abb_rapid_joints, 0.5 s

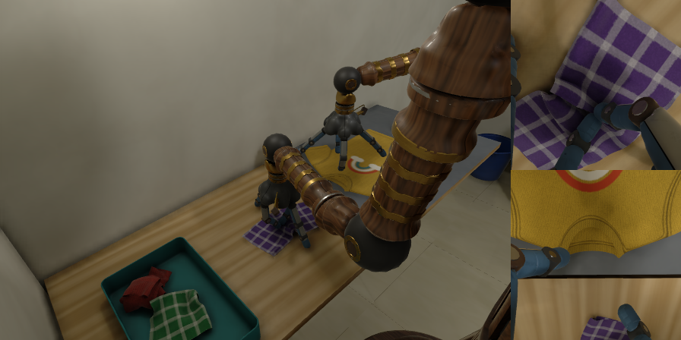R joints 55 55 -111 101 50 -79 -78, 576 -194 124, 1 0 -100, -70 71 -1, 88, tips 0 -53 179, 146 0 157, 0 54 179, -146 0 157. L joints 3 5 -20 87 2 -91 -75, 560 109 20, 0 0 -100, 4 100 0, 0, tips 0 11 177, 123 0 175, 0 -4 173, -124 0 174. Torso joints 598. Base. Camera -43 625 778, 67 -48 -57, -63 -78 -8
T_ROB_R: MoveAbsJ [54.8,54.9,-110.7,100.8,50.3,-79.1,-78.2], vmax, fine, tool0;
T_ROB_R: g_MoveTo 87.7;
T_ROB_R: Set_thumb [0.0,-53.5,178.6];
T_ROB_R: Set_index [145.8,0.0,157.3];
T_ROB_R: Set_middle [0.2,53.9,178.6];
T_ROB_R: Set_ring [-146.3,0.0,157.2];
T_ROB_L: MoveAbsJ [2.9,5.3,-20.2,86.7,1.6,-91.4,-75.3], vmax, fine, tool0;
T_ROB_L: g_MoveTo 0.0;
T_ROB_L: Set_thumb [0.0,10.9,176.8];
T_ROB_L: Set_index [122.6,0.0,175.0];
T_ROB_L: Set_middle [0.4,-4.1,172.9];
T_ROB_L: Set_ring [-123.8,0.0,173.9];
Set_torso [597.6];
Set_base [0.0,0.0,0.0];

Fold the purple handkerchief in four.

T_ROB_R: g_MoveTo 88.1;
T_ROB_R: Set_thumb [0.0,-53.4,178.6];
T_ROB_R: Set_index [145.8,0.0,157.2];
T_ROB_R: Set_middle [0.2,54.3,178.1];
T_ROB_R: Set_ring [-145.6,0.0,157.3];
T_ROB_L: MoveAbsJ [2.9,5.1,-20.2,88.2,1.5,-92.8,-75.3], vmax, fine, tool0;
T_ROB_L: Set_thumb [0.0,-14.8,157.3];
T_ROB_L: Set_index [128.6,0.0,170.7];
T_ROB_L: Set_middle [0.4,25.1,147.8];
T_ROB_L: Set_ring [-119.5,0.0,176.0];
Set_base [0.1,-0.2,0.0];
